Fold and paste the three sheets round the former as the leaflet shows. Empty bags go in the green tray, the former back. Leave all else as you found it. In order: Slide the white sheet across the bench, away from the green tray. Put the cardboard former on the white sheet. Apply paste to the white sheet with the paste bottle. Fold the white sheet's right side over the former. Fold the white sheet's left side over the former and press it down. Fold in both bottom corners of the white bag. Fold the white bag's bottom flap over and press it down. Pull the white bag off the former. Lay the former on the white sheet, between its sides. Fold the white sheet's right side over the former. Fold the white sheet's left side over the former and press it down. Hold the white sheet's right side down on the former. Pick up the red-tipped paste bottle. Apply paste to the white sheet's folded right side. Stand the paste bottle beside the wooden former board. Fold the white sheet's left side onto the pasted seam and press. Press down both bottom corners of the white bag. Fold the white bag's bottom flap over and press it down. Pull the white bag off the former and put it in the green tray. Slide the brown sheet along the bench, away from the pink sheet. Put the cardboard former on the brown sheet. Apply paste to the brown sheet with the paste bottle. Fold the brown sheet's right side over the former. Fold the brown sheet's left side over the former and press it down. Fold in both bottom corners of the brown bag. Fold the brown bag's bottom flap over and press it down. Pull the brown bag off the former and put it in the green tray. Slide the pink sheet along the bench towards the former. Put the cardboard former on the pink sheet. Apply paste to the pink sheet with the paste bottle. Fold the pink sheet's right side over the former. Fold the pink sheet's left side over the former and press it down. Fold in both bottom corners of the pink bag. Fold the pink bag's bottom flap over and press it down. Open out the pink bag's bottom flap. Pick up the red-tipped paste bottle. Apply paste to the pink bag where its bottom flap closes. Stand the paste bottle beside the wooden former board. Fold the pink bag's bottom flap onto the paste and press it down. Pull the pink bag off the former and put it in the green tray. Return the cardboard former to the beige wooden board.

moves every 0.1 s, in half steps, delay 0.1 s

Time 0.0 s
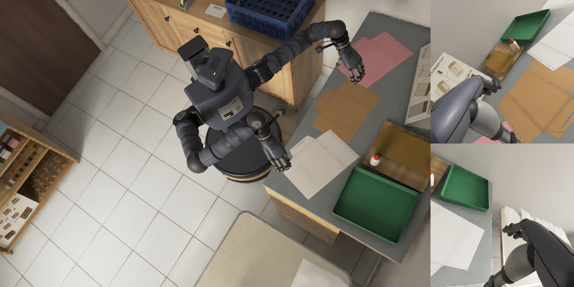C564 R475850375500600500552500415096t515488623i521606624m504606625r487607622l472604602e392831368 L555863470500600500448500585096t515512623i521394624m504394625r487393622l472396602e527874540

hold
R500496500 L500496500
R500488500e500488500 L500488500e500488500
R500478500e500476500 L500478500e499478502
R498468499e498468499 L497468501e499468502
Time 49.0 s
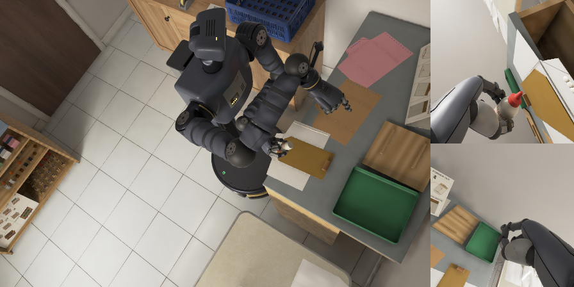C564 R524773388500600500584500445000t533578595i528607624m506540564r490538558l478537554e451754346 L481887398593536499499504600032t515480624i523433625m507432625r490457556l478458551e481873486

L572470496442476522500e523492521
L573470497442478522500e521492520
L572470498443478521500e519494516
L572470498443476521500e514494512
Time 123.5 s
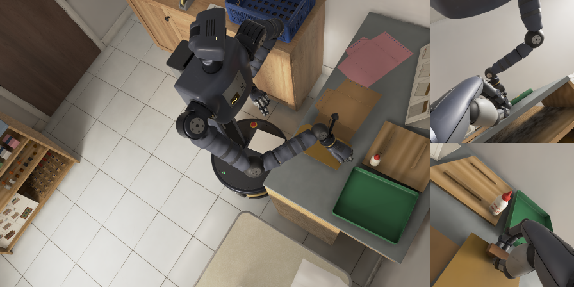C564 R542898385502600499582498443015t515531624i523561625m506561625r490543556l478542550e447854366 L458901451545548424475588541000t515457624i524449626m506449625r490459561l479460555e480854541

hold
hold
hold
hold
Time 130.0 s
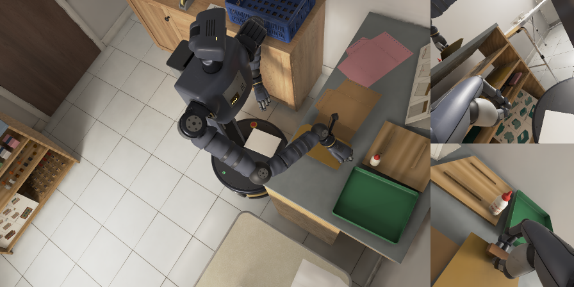C564 R542898385502600499582498443015t516531624i524561625m507561625r490543556l478542550e455837353 L449959487510591459479542588000t515457624i524449626m506449625r490459561l479460555e456851547

hold
hold
hold
L498498499
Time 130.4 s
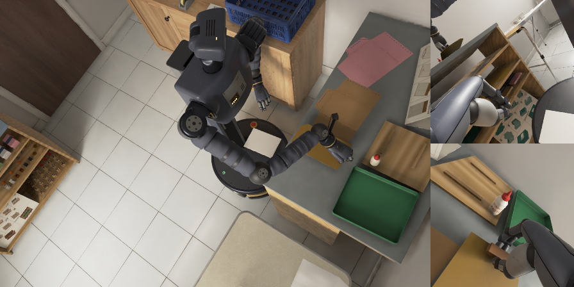C564 R542898385502600499582498443015t516531624i524561625m507561625r490543556l478542550e455837353 L449959487510591459479542588000t515457624i524449626m506449625r490459561l479460555e456851547

hold
hold
hold
hold
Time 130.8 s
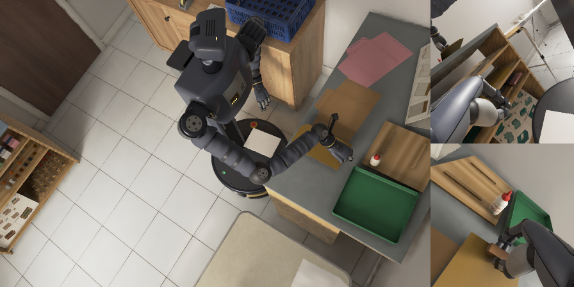C564 R542898385502600499582498443015t516531624i524561625m507561625r490543556l478542550e455837353 L449958487510591459479542588000t515457624i524449626m506449625r490459561l479460555e456851548

L479480503492500498500t500498499i499501499m500501499l500501501
L457460505484500496500t500505500i501495500m500494500r500500502
L440444508479500494500t500514500i501487501m500485501r500501503l500500502
L433434509475500492500t500519500i501482500m500487500r500501503l500500503
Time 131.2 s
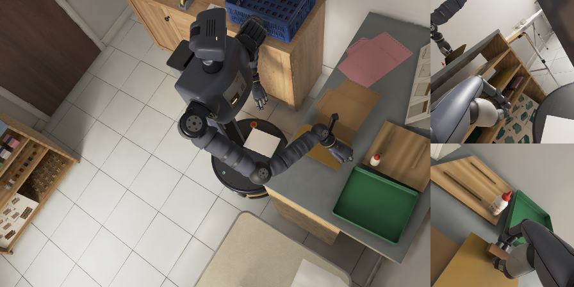C564 R542898385502600499582498443015t516531624i524561625m507561625r490543556l478542550e455837353 L444954487511588454479547586000t515458624i524448625m506448625r490459562l478460556e454849549

L428430509474500494500m500487500r500500502l500500502
L429432507473500495500t500508500i499492499r500500502
L438442507476500495500l501500501
L450454506480500495500
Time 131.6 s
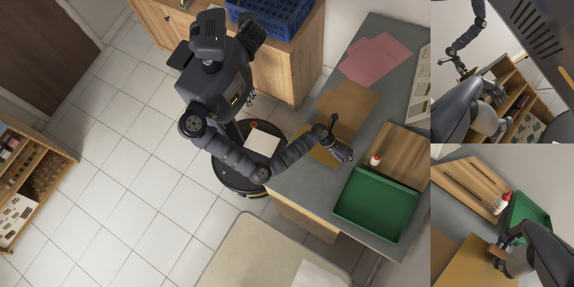C564 R542898385502600499582498443015t516531624i524561625m507561625r490543556l478542550e455837353 L430939489515577438482564575030t515476624i525431625m506431625r490460565l478460558e447846551

L472474502
L491492500496500500500l500501501
hold
hold
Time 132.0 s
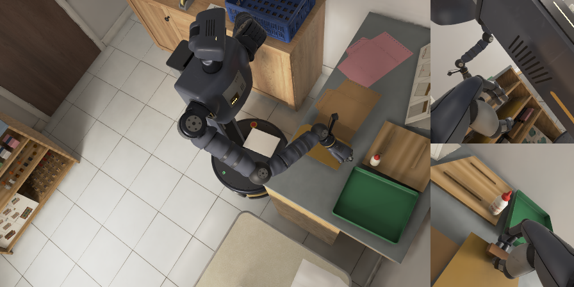C564 R542898385502600499582498443015t516531624i524561625m507561625r490543556l478542550e455837353 L423932489517571431483571569032t515477624i524430625m506430625r490460566l479461559e444845551

hold
R500498500i499493498
L500502500
L500504500
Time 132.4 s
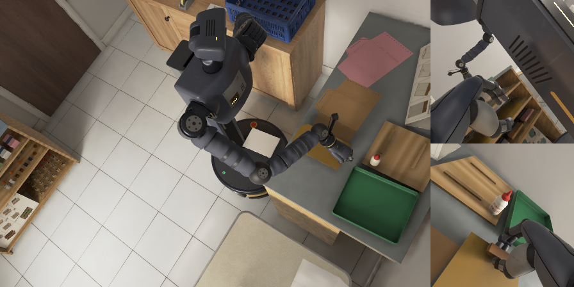C564 R542898385502600499582498443015t516531624i524561625m507561625r490543556l478542550e455837353 L423932489517570431483571568032t515477624i524430625m506430625r490460566l479461560e444845551

Re502500496 L500506500e504508500
L500508500e505510503
L500512500e501512503
L500514500e500514500
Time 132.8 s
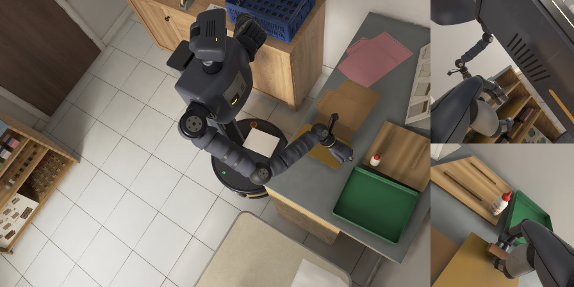C564 R542898385502600499582498443015t516531624i524561625m507561625r490543556l478542550e455837353 L423934489517570431483571569032t515477624i524430625m506430625r490460566l479461560e444847551

Re500510496 L500516500e500516500
Re503512495 L500520500e500518500
R500498500e503512495 L500522500e500522500
Re504514493 L500524500e502524501
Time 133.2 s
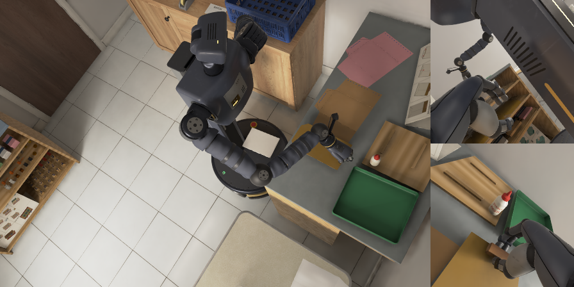C564 R542898385502600499582498443015t516531624i524561625m507561625r490543556l478542550e456840352 L423938489517571431483571569032t515477624i524430625m506430625r490460566l479461560e444852551

Re504516493 L500526500e502526501
Re504516493 L500528500e500528500
Re504516493 L500530500e500530500
Re504518493 L500532500e500532500
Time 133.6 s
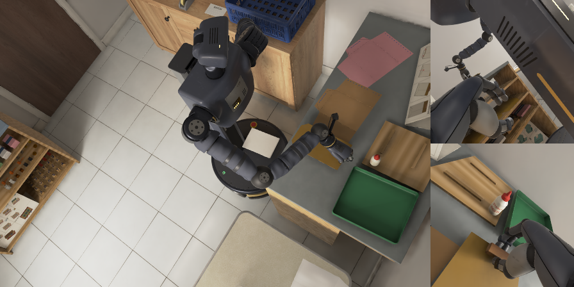C564 R542898385502600499582498443015t516531624i524561625m507561625r490543556l478542550e456843350 L423943489517571431483571569032t515477624i524430625m506430625r490460566l479461560e444856551

Re504520493 L500534500e500534500
Re504522493 L500536500e499536502
Re505522494 L500538500e499538502
Re505522494 L498538499e502538501
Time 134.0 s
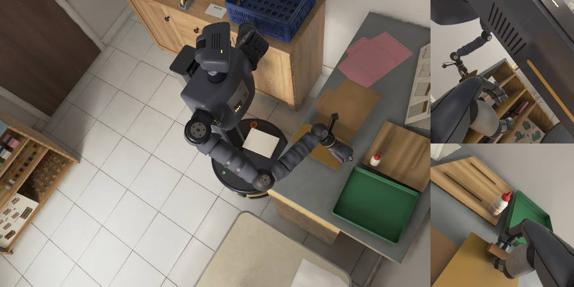C564 R542898385502600499582498443015t516531624i524561625m507561625r490543556l478542550e457847349 L423951489517570431483571568032t515477624i524430625m506430625r490460566l479461560e444864551

Re505522494 L498540499e502540501
Re505522494 L500542500e500542500
Re504522496 L500542500e500542500
Re506522496 L500544500e499542497
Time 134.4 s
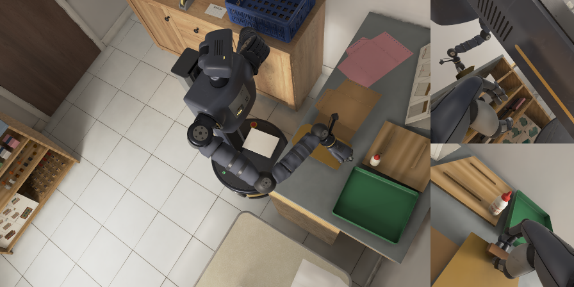C564 R542898385502600499582498443015t516531624i524561625m507561625r490543556l478542550e458852347 L423960489517570431483571569032t515477624i524430625m506430625r490460566l479461560e444873551

Re506522496 L500546500e499544497
Re506522496 L500546500e499544497
R500498500e506520496 L500544500e499544497
Re505520498 L500546500e499544497
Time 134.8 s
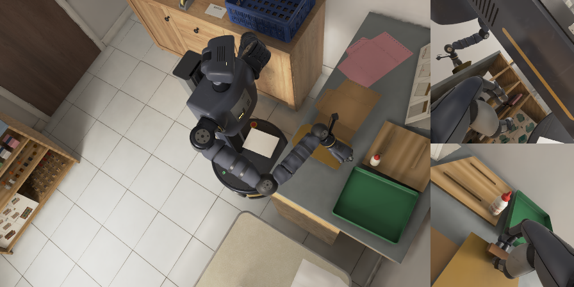C564 R542898385502600499582498443015t516531624i524561625m507561625r490543556l478542550e459857347 L423970489517571431483571569032t515477624i524430625m506430625r490460566l479461560e444883550

Re505522498 L500546500e499544497
Re505522498 L500542500e500540500
Re505520498 L500540500e502540501
Re507520499 L500540500e502540501
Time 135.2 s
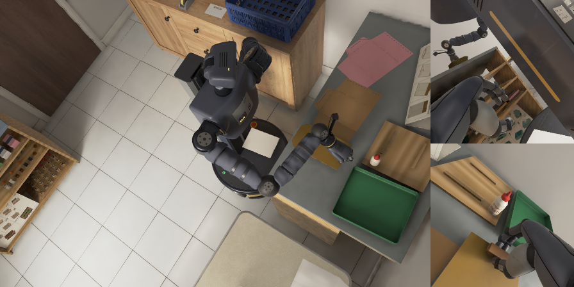C564 R542898385502600499582498443015t516531624i524561625m507561625r490543556l478542550e461862346 L423980489517571431483571569032t515477624i524430625m506430625r490460566l479461560e444893549

Re507520499 L501540498e499540502
Re507520499 L500542500e499540502
Re506520501 L500542500e500542500
Re506518501 L500540500e502540501
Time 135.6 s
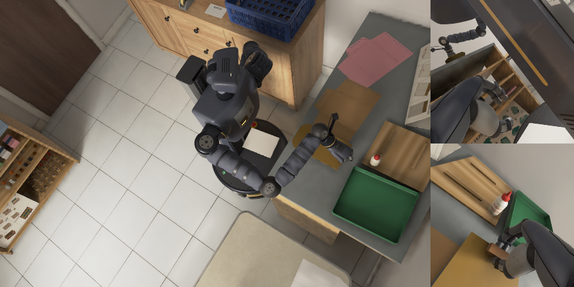C564 R542898385502600499582498444015t516531624i524561625m507561625r490543556l478542550e462867346 L423989489517571431483571569032t515477624i524430625m506430625r490460566l479461560e444902550

Re506520501 L500540500e502540501
Re506520501 L500542500e500540500
Re505518503 L500540500e500540500
Re505518503 L500538500e501538503
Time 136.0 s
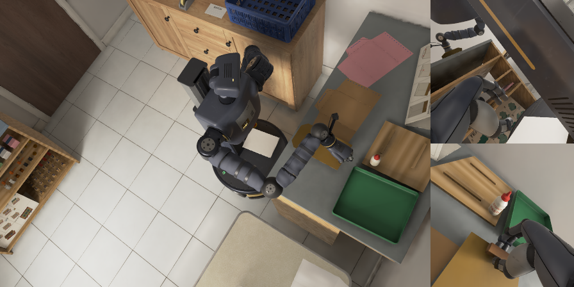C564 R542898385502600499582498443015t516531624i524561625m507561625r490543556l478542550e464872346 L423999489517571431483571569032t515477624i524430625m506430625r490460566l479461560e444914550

Re505518503 L500536500e502536505
Re505518503 L499534502e504536506
R500500500e505516503 L499532502e503534504
Re503514504 L498530499e501530503
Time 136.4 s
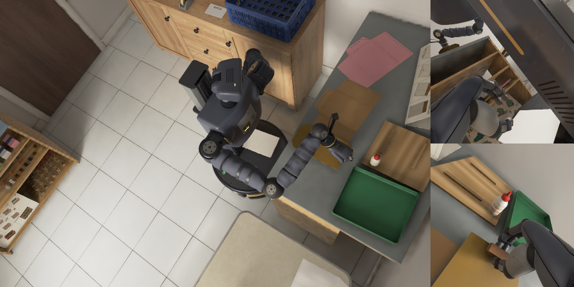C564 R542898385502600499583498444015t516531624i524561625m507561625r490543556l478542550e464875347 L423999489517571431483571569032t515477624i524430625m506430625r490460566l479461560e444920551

Re503512504 L500530500e500528500
Re503512504 L500528500e500526500
R500500500e503510504 L500524500e500524500
Re501510503 L500522500e500522500
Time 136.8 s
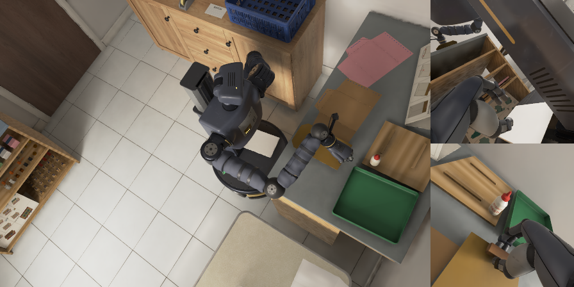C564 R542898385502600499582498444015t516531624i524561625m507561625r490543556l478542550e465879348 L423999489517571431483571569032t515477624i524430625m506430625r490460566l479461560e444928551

Re501508503 L500520500e500520500
L500518500e500518500
L500514500e500514500
R500502500 L500512500e500510500
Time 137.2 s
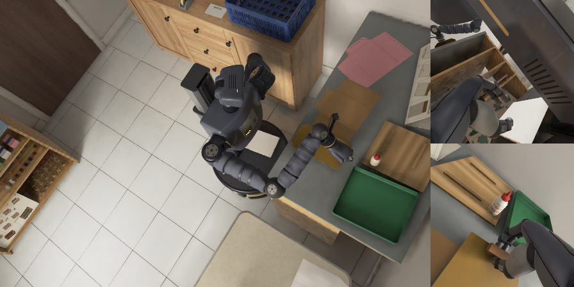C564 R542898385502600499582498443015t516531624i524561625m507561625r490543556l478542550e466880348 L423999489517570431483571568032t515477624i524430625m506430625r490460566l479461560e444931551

L498510499e501510498
L498506499
L500504500
hold
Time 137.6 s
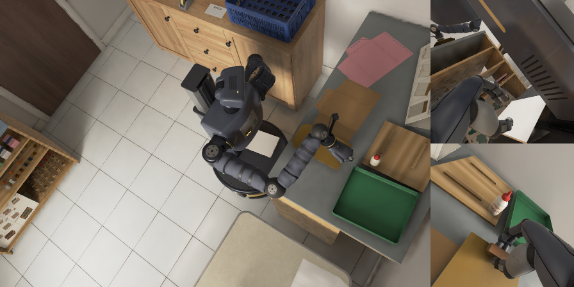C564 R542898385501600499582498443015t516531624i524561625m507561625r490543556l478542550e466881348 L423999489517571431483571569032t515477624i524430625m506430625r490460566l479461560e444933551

hold
hold
hold
hold
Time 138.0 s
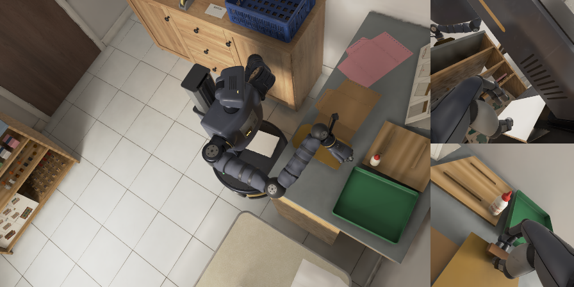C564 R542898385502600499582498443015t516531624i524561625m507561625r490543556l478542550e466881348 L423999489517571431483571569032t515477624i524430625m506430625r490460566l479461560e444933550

hold
hold
hold
hold
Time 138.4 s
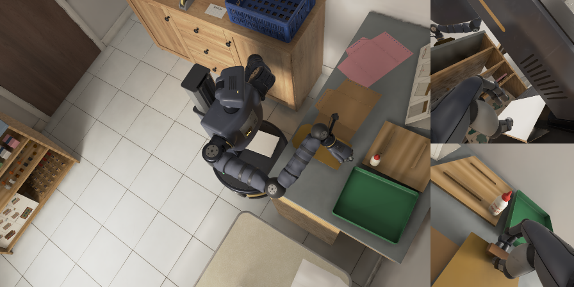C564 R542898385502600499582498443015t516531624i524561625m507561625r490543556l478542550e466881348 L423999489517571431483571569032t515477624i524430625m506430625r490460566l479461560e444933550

hold
hold
hold
hold
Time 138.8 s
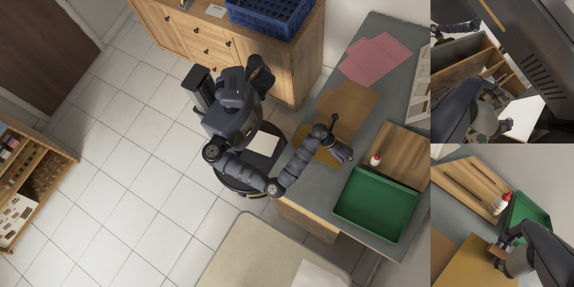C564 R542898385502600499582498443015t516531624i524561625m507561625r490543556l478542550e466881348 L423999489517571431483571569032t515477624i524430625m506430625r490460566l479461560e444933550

hold
hold
hold
hold
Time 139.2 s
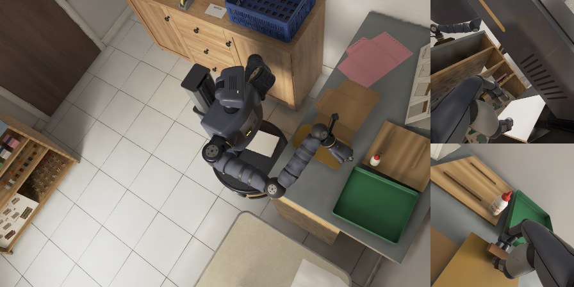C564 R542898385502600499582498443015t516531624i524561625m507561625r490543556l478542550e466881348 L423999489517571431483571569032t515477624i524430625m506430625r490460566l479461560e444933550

hold
hold
hold
hold
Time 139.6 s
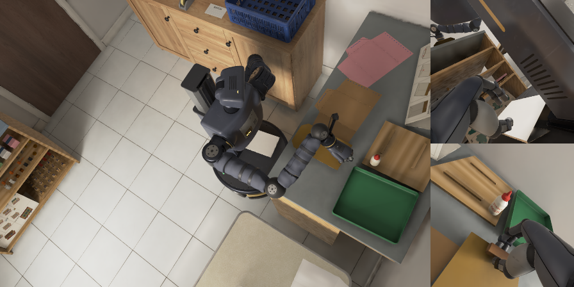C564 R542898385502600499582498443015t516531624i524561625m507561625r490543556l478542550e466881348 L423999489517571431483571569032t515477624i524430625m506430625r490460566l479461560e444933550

hold
hold
hold
hold
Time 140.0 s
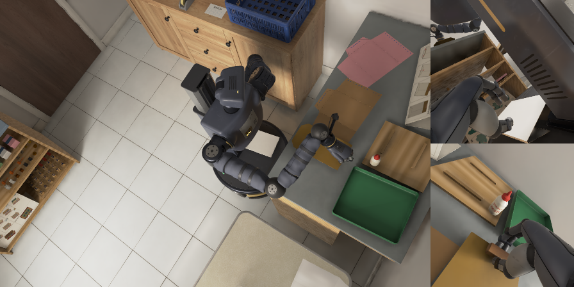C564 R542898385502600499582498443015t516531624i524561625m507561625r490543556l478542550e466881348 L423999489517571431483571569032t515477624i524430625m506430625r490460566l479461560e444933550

hold
hold
hold
hold
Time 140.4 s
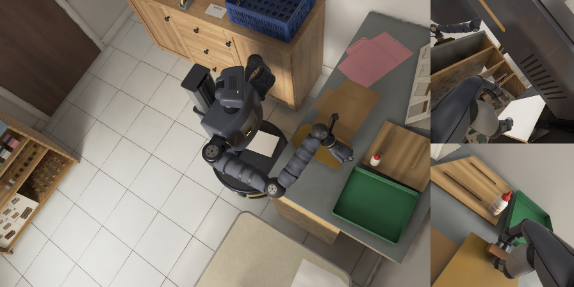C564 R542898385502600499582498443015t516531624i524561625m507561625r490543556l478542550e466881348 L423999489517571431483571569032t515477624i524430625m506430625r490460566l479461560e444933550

hold
hold
hold
hold
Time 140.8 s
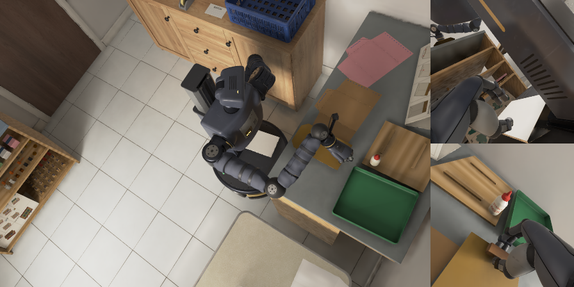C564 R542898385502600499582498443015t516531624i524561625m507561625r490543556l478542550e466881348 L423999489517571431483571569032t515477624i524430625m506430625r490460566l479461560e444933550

hold
hold
Rt501518494i499494498m499493498
hold
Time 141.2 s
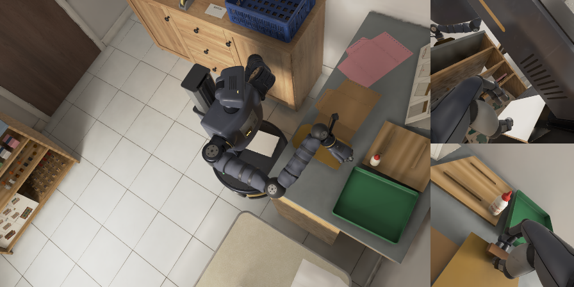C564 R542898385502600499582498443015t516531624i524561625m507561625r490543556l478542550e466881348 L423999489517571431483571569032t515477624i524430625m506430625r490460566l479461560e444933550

hold
hold
hold
hold
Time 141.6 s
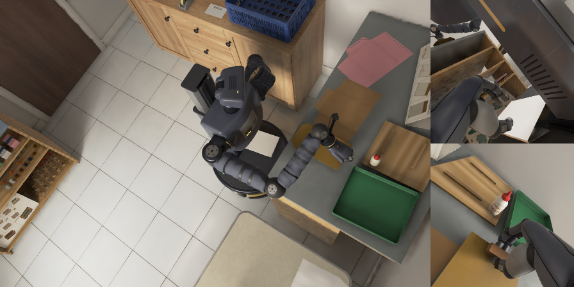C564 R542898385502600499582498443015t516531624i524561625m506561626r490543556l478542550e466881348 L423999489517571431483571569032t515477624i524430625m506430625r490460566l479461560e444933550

hold
hold
hold
hold
hold
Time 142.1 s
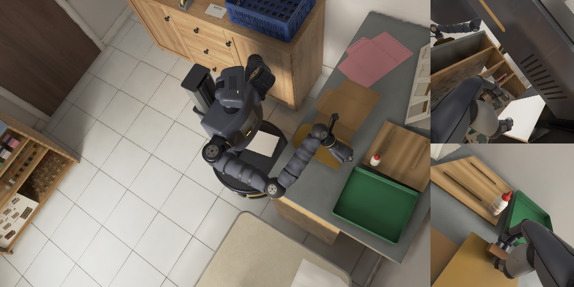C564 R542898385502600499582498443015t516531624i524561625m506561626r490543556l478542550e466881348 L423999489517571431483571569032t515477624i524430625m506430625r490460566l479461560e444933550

L487498496496492498500t500499500m500501500
L472496493493484496500t500494499i499503500m500503499r500500499l500500499
L461496489488480496500t500497500i500503500m500503500r499500500
L455496487487478496500t500496500i500502500m500502500r500500499
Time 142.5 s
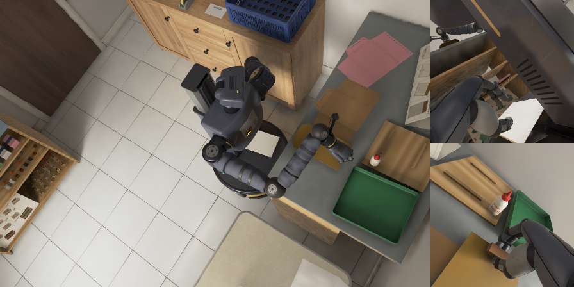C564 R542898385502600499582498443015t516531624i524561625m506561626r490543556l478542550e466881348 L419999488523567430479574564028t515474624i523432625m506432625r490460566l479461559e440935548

L458494486487480494500t501490498i500504499m500505499r500499498l501499498
L467496490491482496500t500499500i500501500m500501500r500500501l501500500
L481498493t500493498i499504499m500504499r500500499l500500499
L495500497t499505501i500500501m500499501r500500501l500500501
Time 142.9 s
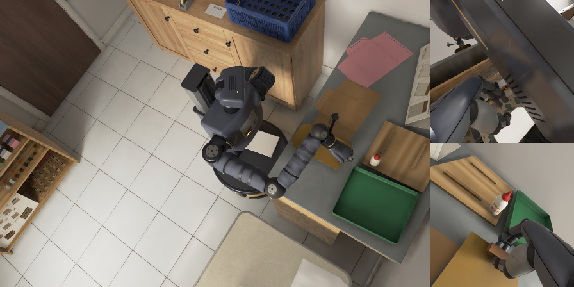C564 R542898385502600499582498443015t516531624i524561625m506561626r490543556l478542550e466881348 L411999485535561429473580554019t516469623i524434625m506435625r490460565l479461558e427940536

L500500500500500500500r500500501l500500501
hold
Lt500502501i500499500
L500502500
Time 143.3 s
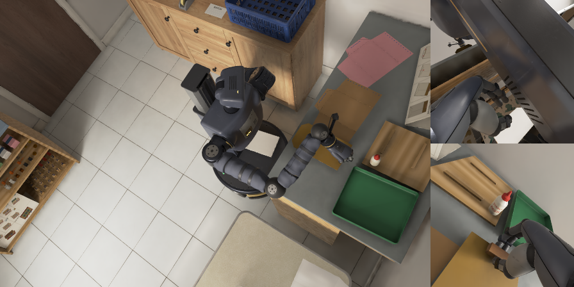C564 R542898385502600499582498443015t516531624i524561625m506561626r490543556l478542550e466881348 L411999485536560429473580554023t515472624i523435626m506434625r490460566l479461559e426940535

R499498502e502502501 L500506500e502506501
Re501506503 L500512500e501514503
R500498500e503508504 L500518500e501520503
Re503508504 L500524500e499526502
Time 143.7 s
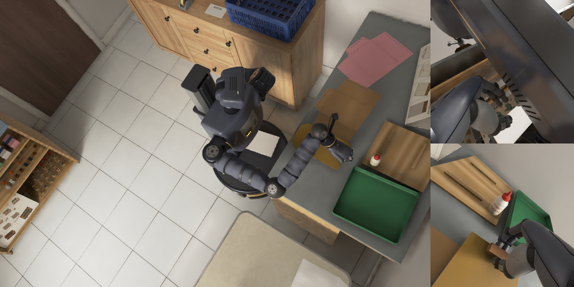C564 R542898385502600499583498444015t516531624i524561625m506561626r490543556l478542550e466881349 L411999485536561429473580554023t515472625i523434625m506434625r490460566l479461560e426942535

Re502510505 L500532500e499532502
Re504514506 L500536500e499538502
Re503514508 L500536500e499538502
Re503514508 L500536500e500536500
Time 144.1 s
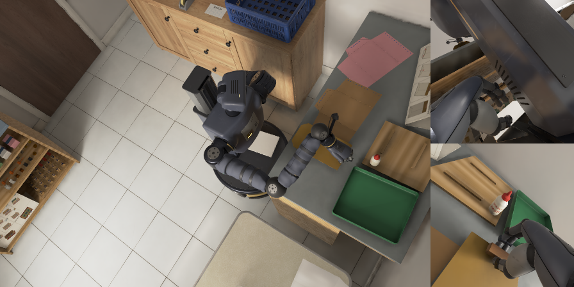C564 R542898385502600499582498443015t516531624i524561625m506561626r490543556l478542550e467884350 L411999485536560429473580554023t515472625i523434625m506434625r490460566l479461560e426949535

Re503512508 L500534500e500534500
Re501510507 L500530500e500530500
Re500508504 L500524500e499524502
R498500499 L500516500e499518502
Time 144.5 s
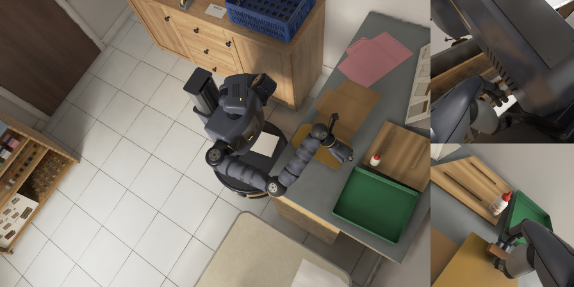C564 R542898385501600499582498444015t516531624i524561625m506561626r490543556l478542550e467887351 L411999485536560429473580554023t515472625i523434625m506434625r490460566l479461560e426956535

Le501508503
R500500500 L499502502
hold
hold
